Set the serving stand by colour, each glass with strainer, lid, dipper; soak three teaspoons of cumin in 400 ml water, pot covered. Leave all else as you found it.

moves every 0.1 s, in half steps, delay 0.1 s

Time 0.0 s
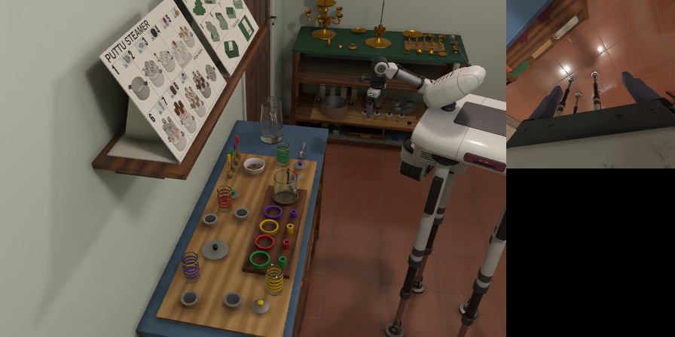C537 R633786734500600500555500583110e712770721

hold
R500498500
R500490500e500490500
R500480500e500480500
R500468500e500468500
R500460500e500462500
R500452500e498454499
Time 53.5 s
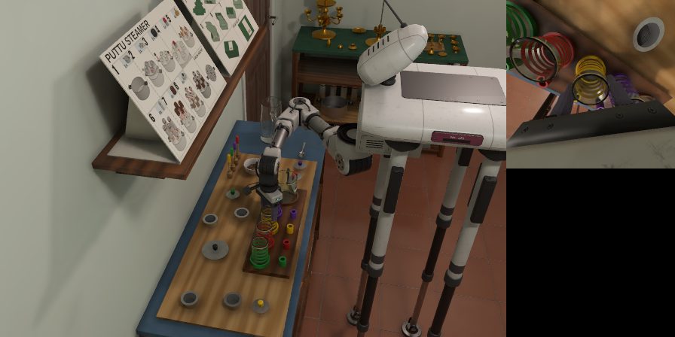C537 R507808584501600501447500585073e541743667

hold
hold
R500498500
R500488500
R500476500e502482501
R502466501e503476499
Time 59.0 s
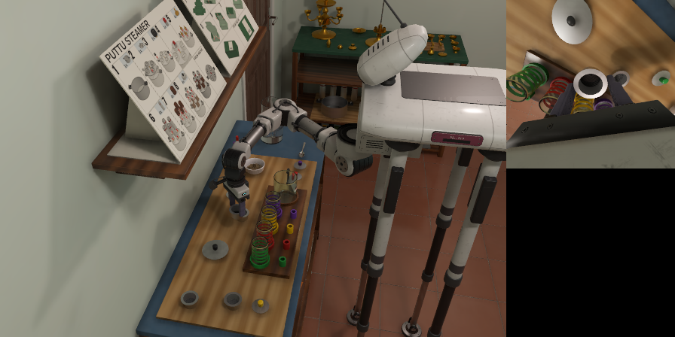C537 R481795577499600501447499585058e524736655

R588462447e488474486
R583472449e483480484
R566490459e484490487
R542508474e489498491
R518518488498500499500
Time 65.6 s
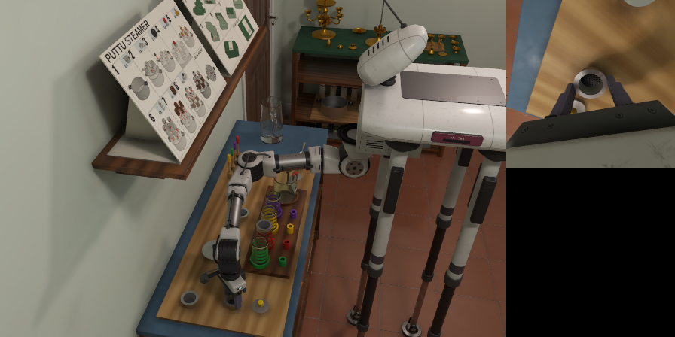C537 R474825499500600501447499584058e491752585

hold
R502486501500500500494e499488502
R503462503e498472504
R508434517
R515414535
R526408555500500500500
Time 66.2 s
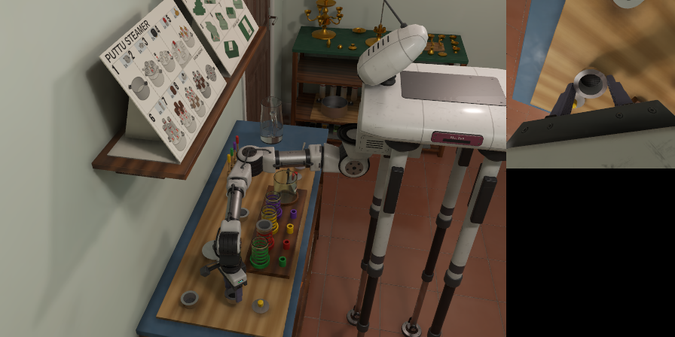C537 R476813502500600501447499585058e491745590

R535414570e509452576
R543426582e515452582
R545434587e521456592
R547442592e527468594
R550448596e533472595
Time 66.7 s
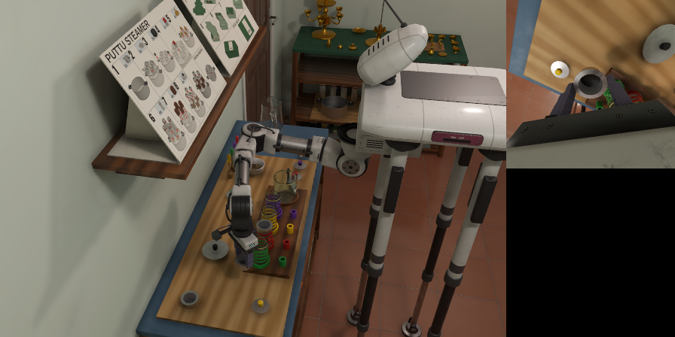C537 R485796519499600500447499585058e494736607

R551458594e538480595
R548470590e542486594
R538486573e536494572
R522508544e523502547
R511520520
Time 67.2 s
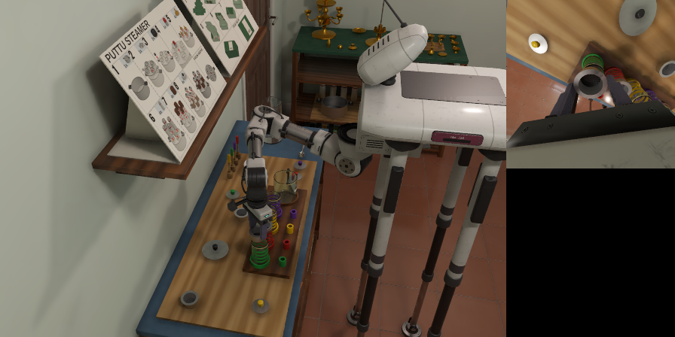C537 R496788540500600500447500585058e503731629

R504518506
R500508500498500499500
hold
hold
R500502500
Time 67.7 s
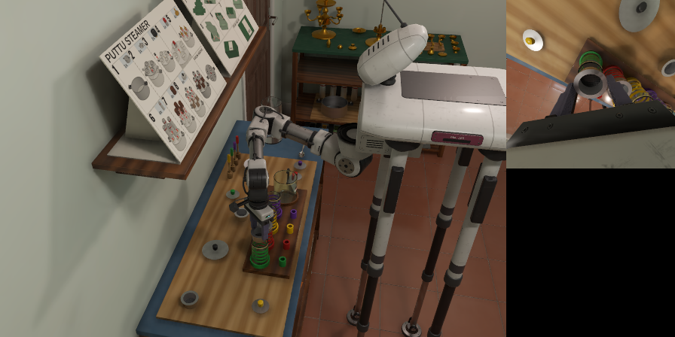C537 R497791542501600500447500585058e505733632

hold
R500510500502500501500
R501526498
R502540496501500503500
R501546498
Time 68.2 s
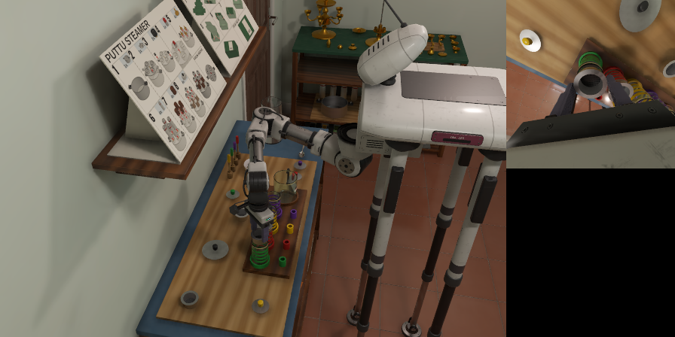C537 R497796541500600501447499585058e504735631

R500540500
R500530500
R501518498
hold
hold
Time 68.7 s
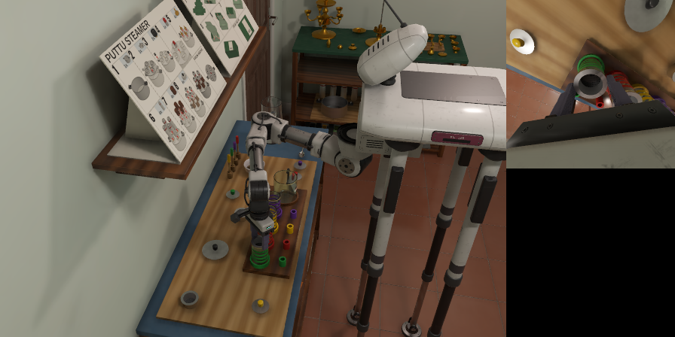C537 R497802541499600501447499584058e503739631

hold
R500500500500500500520
hold
hold
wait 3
R500494500
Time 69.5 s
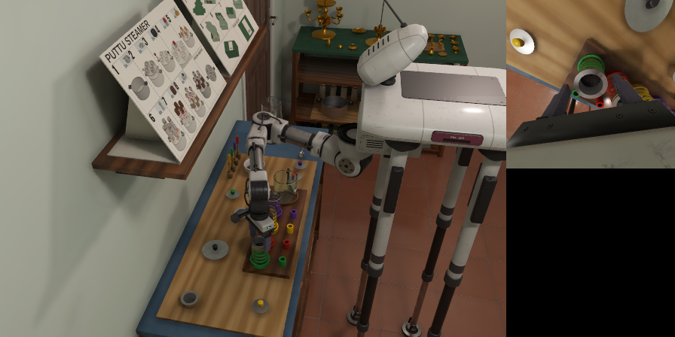C537 R497802541499600501447499584078e503739631

R500484500e502484501
R493464497
R480438487
R458438471
R432460451
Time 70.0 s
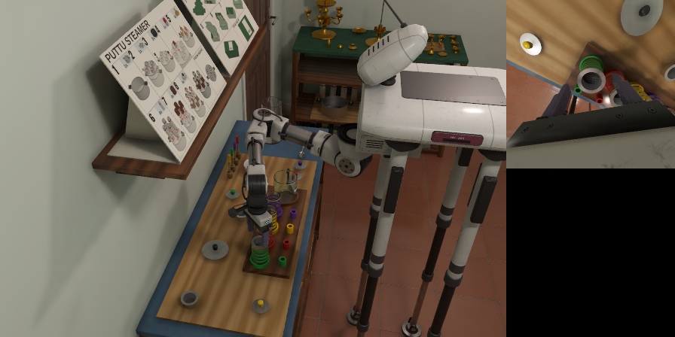C537 R494793540499600501446499584078e503735630

R413494439501500498500e468496432
R408518434
R408532434
R410542435497500501500
R412548436
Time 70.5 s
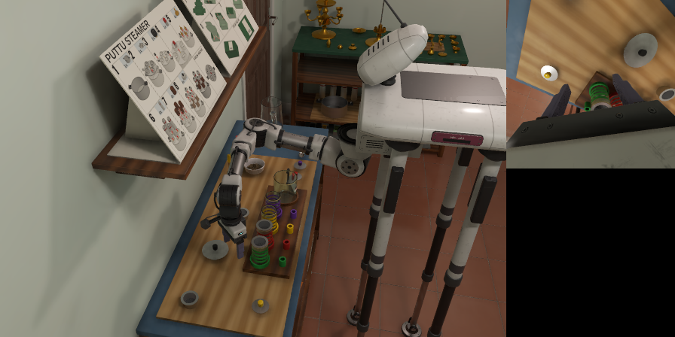C537 R473794524500600501447499584078e496735613

R413552439e480532420
R413554439500500500500e485526413
R411554438e489532408
R415556439e494536404
R421556442499500502500e501530402
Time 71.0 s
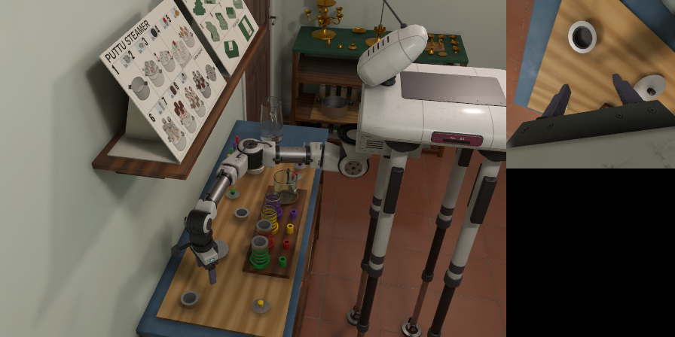C537 R451806509501600501446500584078e491743592

R435554453
R453540469
R472530484
R486520492
R495512496
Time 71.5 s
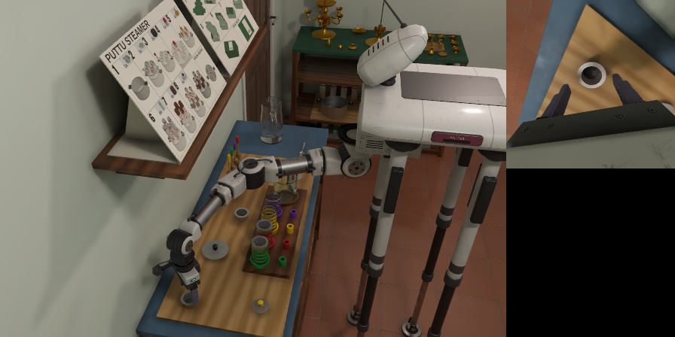C537 R438817500501600500446500584078e492750572

hold
hold
hold
R500518504
R499534506
R499538506
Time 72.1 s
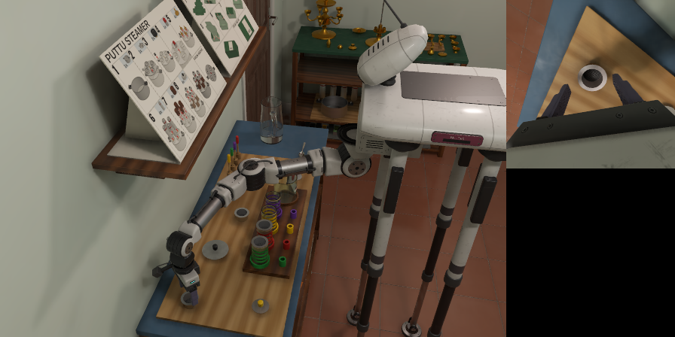C537 R438819500500600500446500584078e492751572

R499530502
R500516500
R500506500
hold
hold
R500500500500500500476
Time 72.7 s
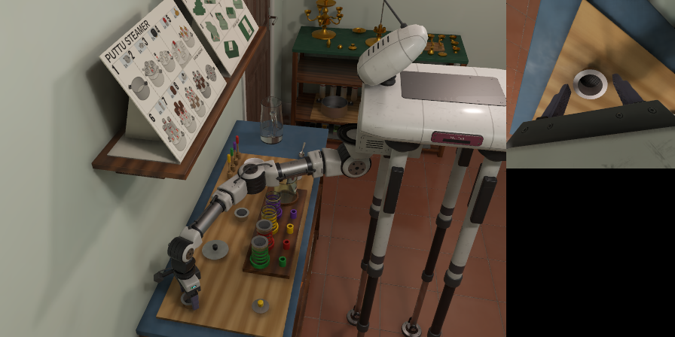C537 R438825501500600500446500584078e493754572

hold
hold
hold
hold
hold
R505488504
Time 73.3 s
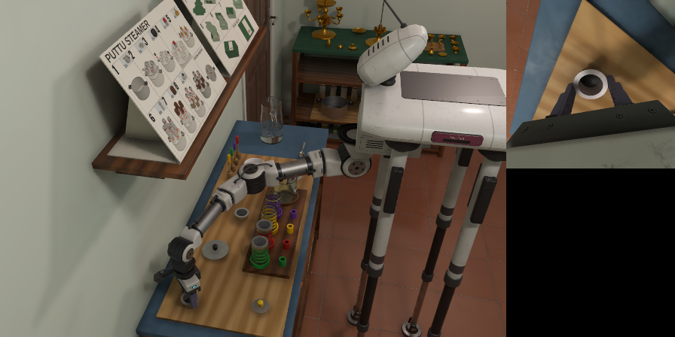C537 R438825501500600500446500584057e493754572

R510470511500500500496
R522450529e493470556
R540442550e493460586
R555444569
R564450580
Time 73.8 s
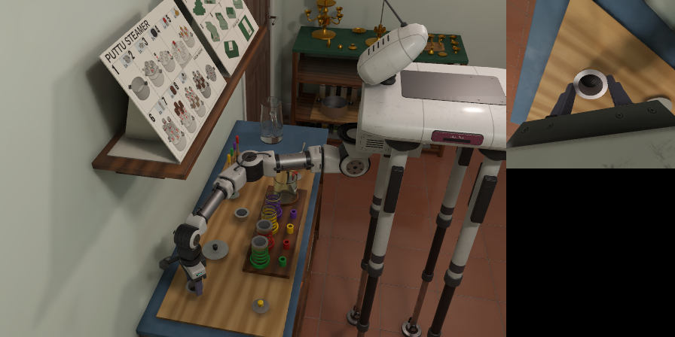C537 R446814510499600500446499584057e491748588

R565454582
R567458583e518470606
R567460583e523468599
R567460581e529466595
R567462581500500500500
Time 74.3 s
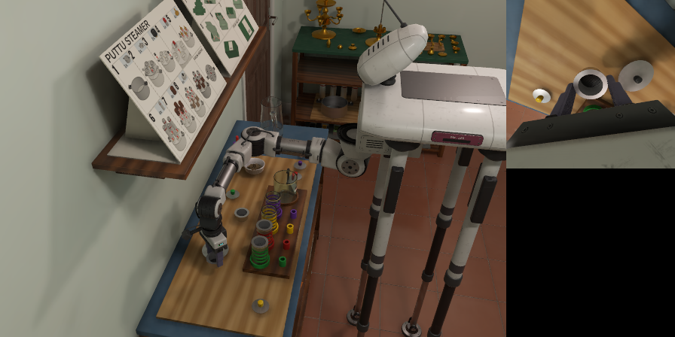C537 R462803531500600500447500585057e496740614

R568464584
R567464583
R567464583e551474585
R567464583
R568462584
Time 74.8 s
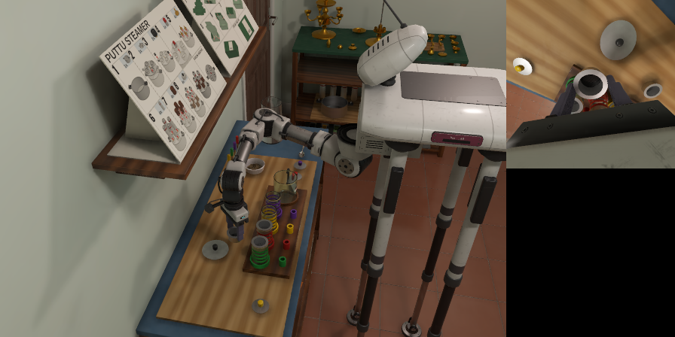C537 R479794551499600500447500585057e508734637

R568464584
R568466584e575484578
R568470584e583482575
R568474586
R565488582
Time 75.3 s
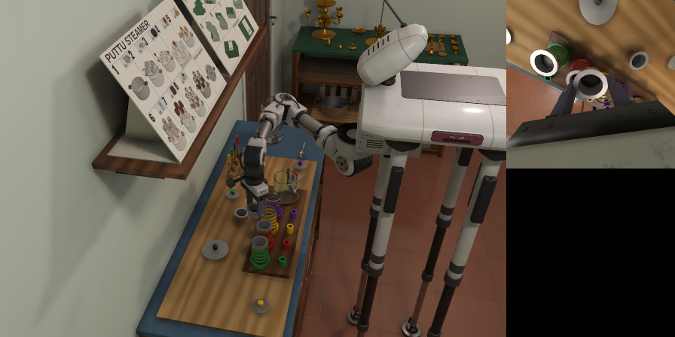C537 R495787570500600500447500585057e523731654

R558504573
R543518551
R523524527
R507522509
R501516503
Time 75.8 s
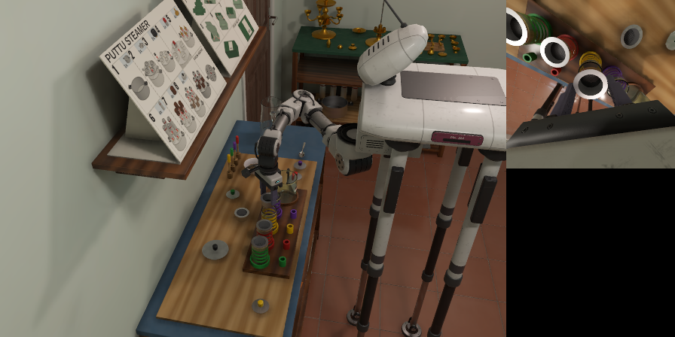C537 R506790584500600500447501585057e542736667

R500510500
hold
hold
hold
R501516498502500501500e496498498
R502536496504500502500e491502496
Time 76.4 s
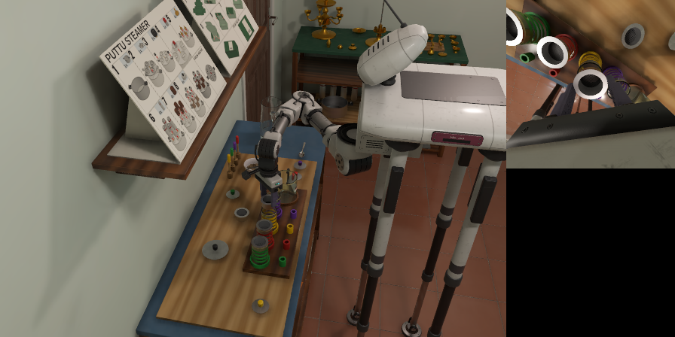C537 R506791584500600500447500585057e542736667

R502548496
R501546498
R502536501
R500524500
hold
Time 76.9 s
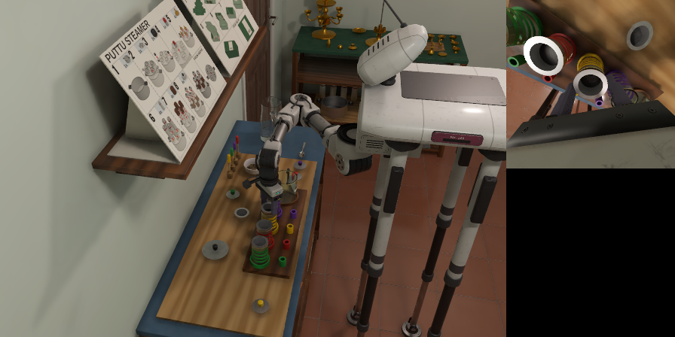C537 R507801584500600501446499584057e541740666

R500508500
hold
hold
R500508500500500500521
hold
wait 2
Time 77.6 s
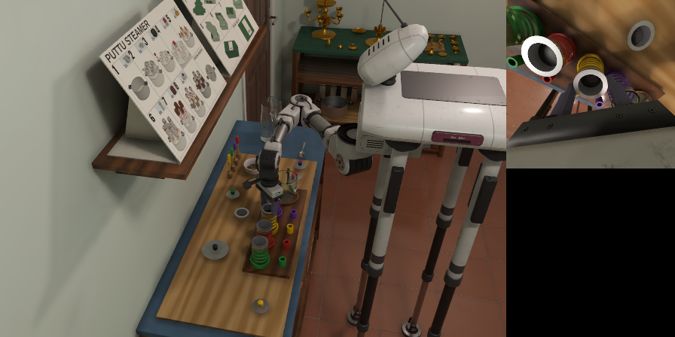C537 R507802584500600501446499584057e541740667

hold
hold
hold
hold
R500492500
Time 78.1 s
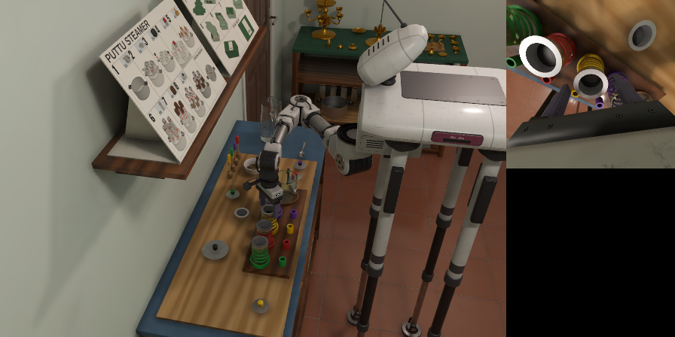C537 R507803584500600501446499584078e541741667

R500480500
R493462506
R483442514
R461446529
R439470546e517488507
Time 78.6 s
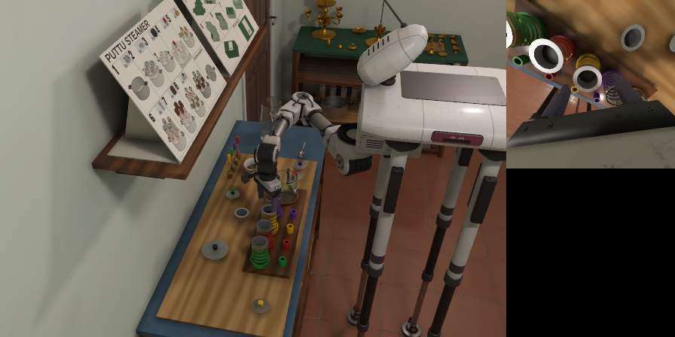C537 R504794585500600501446499584078e542738667

R424502556e511502505
R420526559498500499500e508518506
R426548555e501534503
R434566548e500538504
R449580537e496540500
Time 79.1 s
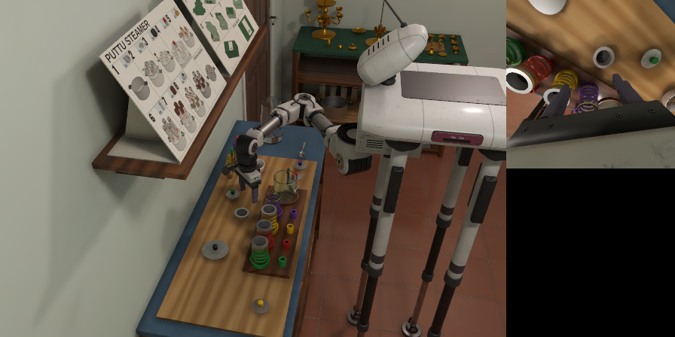C537 R486798599501600500446500584078e544740668

R466584524
R481576514
R491554505499500502500
R497534501
R500518500
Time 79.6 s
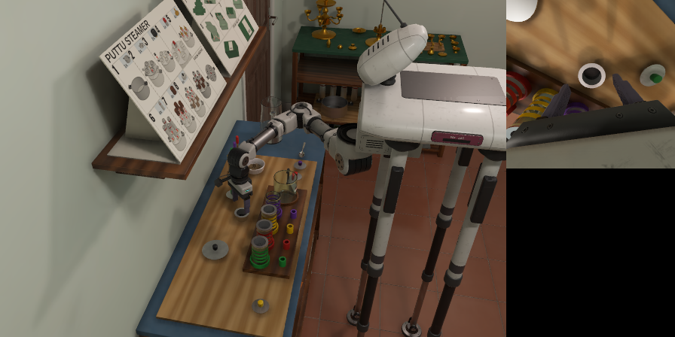C537 R480816604500600500446500584078e543750668

R500510500
hold
hold
hold
R501518503
R502534505502500501500e502506501
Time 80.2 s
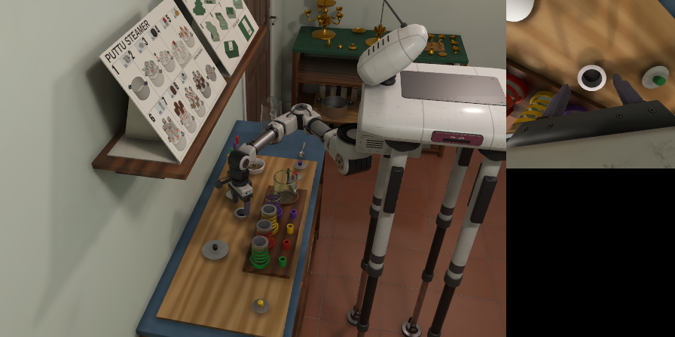C537 R480818604500600500446500584078e544752668

R503538503e497510497
R502530501
R500518500
hold
R500500500
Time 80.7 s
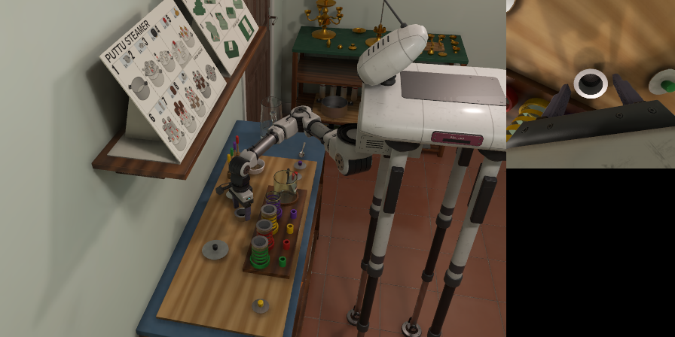C537 R480825605500600501446499584078e544754668

hold
R500500500500500500476
hold
hold
hold
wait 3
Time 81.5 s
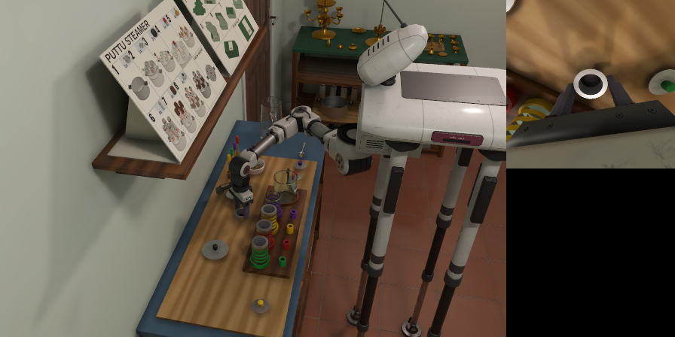C537 R480825605500600501446499584059e544754668

hold
R500496500500500500494
R500478500
R502454501
R506428501
R513412501e508450506
R523404501
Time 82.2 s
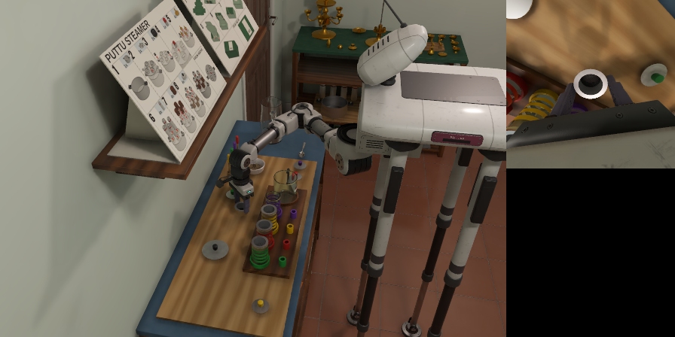C537 R481812605499600501446499584059e545747669

R535404500
R552414501
R568426499
R585446500e560470517
R593462501e570480519
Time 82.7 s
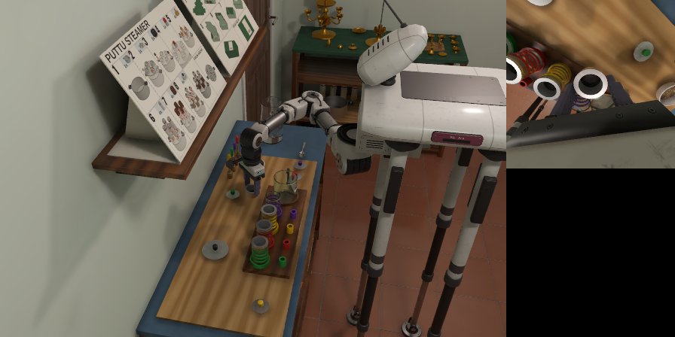C537 R493792605499600501446499584059e552739671

R589480501e564488512
R574492499e556498511
R548506499
R524514500
R507516499
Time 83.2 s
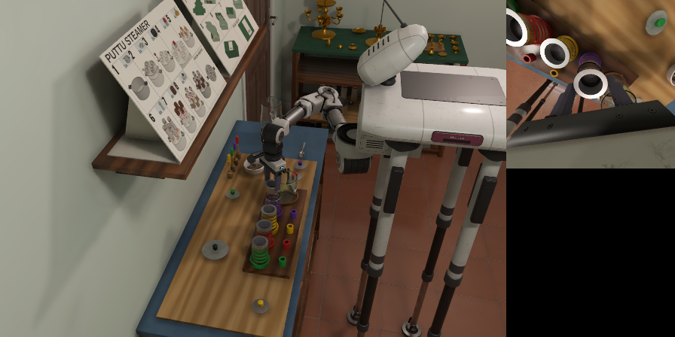C537 R511789604500600500446500584059e567736675

R500510500
R500506500
R500502500
hold
hold
R499516497501500498500
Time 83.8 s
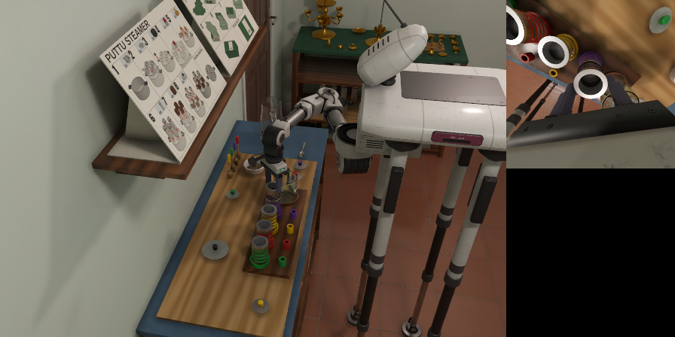C537 R512791604500600500446500584059e568738675

R499534497
R499544497
R499542497
R500534500
R500524500
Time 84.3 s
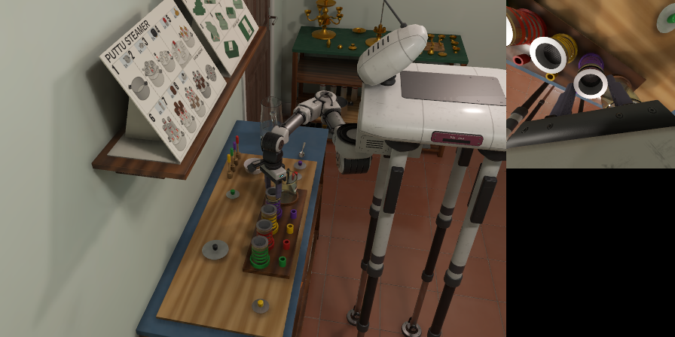C537 R511800604501600501446500584059e566742675

hold
hold
R500500500
hold
R500500500500500500516
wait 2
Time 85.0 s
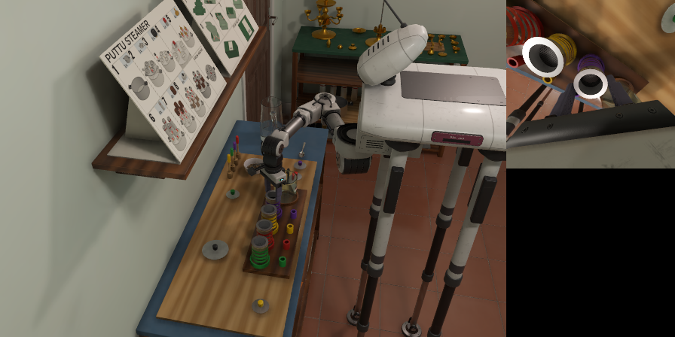C537 R511802604501600501446500584059e566743675

hold
hold
hold
R500498500
R500490500
R499478502e499482497
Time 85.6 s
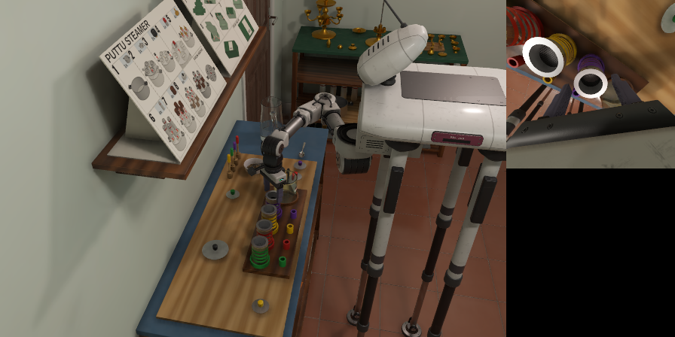C537 R511802604501600501446500584075e566743675

R489456510e503472499
R473442523e503468499
R449458543
R428488561
R419518567
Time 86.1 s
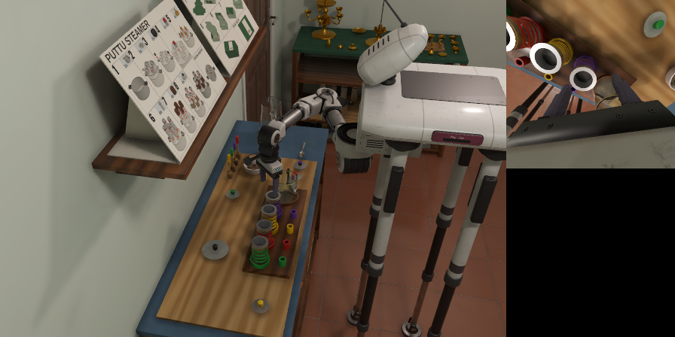C537 R506792609500600501446500584075e567738675

R419534567e485520500
R421544566499500502500e480522496
R422548565e477524497
R423552563e471530496
R426556560
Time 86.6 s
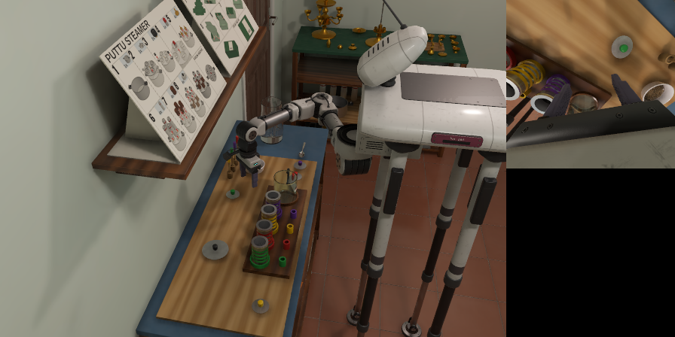C537 R486800626501600500446501584075e562743674

R433564554
R440560548e469524491
R460550533
R479536519499500502500
R491522507
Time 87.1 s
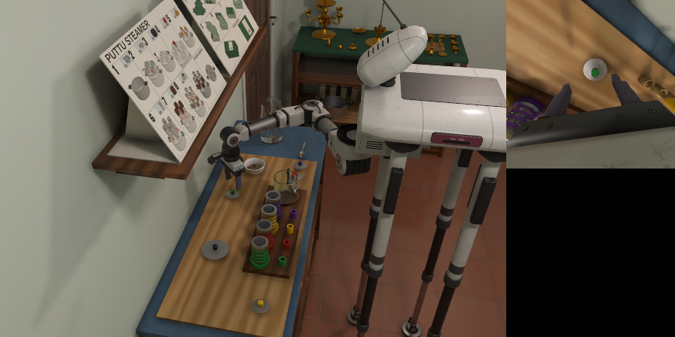C537 R471814639501600500446500584075e554750672

R497516503
R500508500
hold
hold
hold
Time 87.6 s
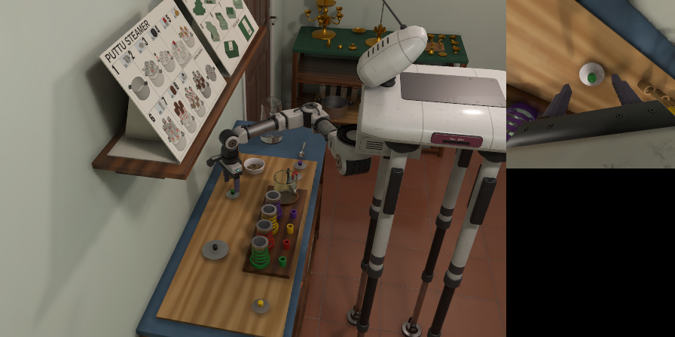C537 R470818640500600500446500584075e554752672

R501524503502500501466
R504546506
R504554506503502499500
R501542503
R498524499
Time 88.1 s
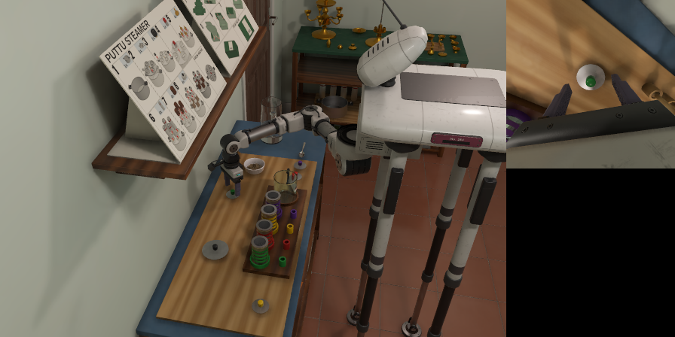C537 R471826641500600501447499585066e554757671

hold
hold
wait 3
R500500500500500500474
hold
hold
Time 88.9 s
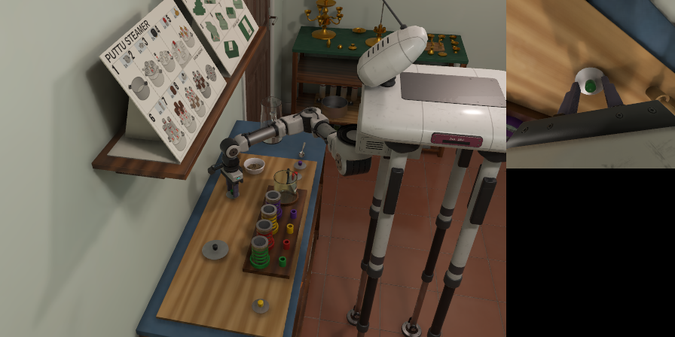C537 R470828641500600501447499585041e554758671

hold
hold
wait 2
R500500500500500500495
R502488494
R506468485e501478503
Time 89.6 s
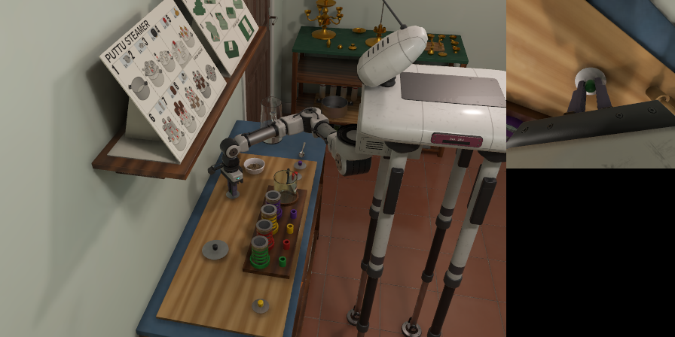C537 R470828641500600501447499585018e554758671

R511450464
R520440434
R527440412
R532446401e480472496
R531452398498498499500
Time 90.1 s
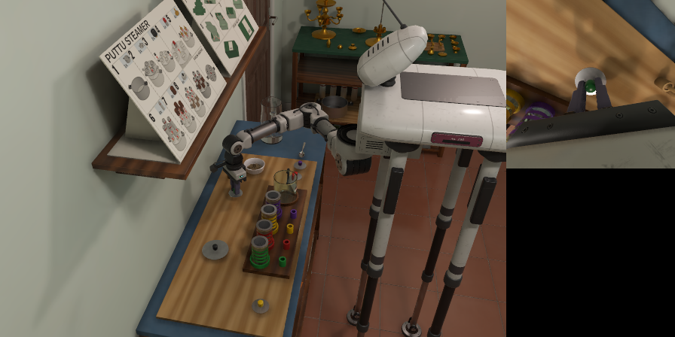C537 R475815626500600502447499585018e553752671

R531454398
R532454396
R532458396
R532458396e443476471
R531458398e440474468
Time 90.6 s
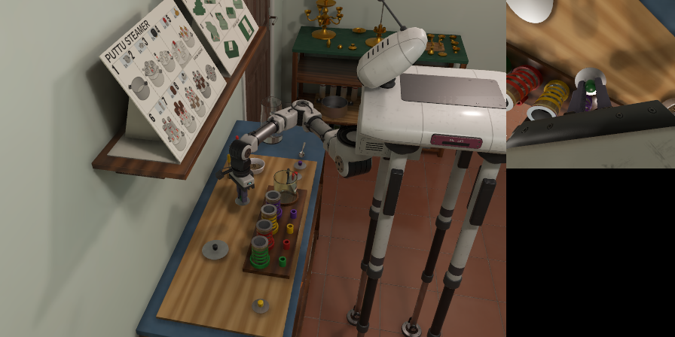C537 R482803599500600501446499584018e543747668

R532458396e436470462
R532462396
R532458396
R532460396
R532464396499500497500e429468432
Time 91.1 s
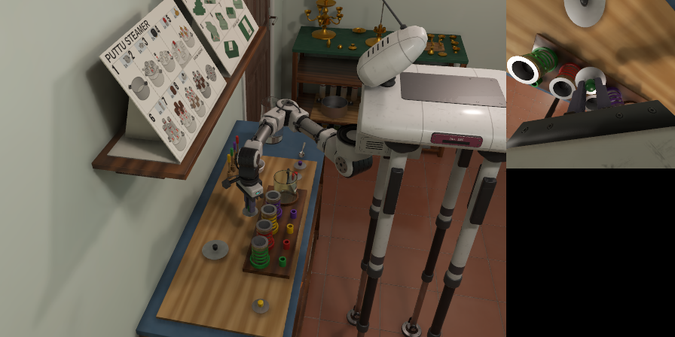C537 R491791570500600501447499584018e523739654

R532468394e428470423
R532478396e434474421
R529494402
R521512426
R512522457
